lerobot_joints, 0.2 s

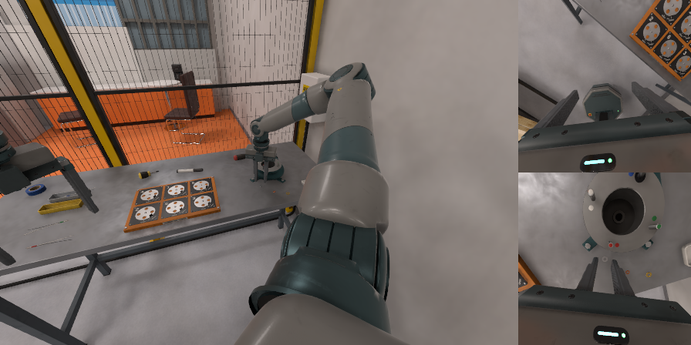R joints -11 110 -23 92 112 -57 68, 412 -714 42, 0 0 -100, -97 -26 0, 32. L joints 100 0 -77 78 -83 105 -100, 582 -109 261, 0 0 -100, 0 -100 0, 128. Torso joints 686. Camera 95 -82 578, 37 -73 -58, -89 -46 0
{"right_j1.pos": -10.5, "right_j2.pos": 109.7, "right_j3.pos": -23.1, "right_j4.pos": 92.1, "right_j5.pos": 111.7, "right_j6.pos": -56.7, "right_j7.pos": 68.4, "right_grip.pos": 25, "left_j1.pos": 99.9, "left_j2.pos": 0.1, "left_j3.pos": -76.8, "left_j4.pos": 78.3, "left_j5.pos": -82.8, "left_j6.pos": 104.7, "left_j7.pos": -99.7, "left_grip.pos": 100, "t1.pos": 686.0}

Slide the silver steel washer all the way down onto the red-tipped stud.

{"right_j1.pos": -12.6, "right_j2.pos": 108.1, "right_j3.pos": -21.9, "right_j4.pos": 91.8, "right_j5.pos": 110.1, "right_j6.pos": -55.7, "right_j7.pos": 69.1, "right_grip.pos": 25, "left_j1.pos": 99.9, "left_j2.pos": 0.1, "left_j3.pos": -76.8, "left_j4.pos": 78.3, "left_j5.pos": -82.8, "left_j6.pos": 104.7, "left_j7.pos": -99.7, "left_grip.pos": 100, "t1.pos": 685.9}
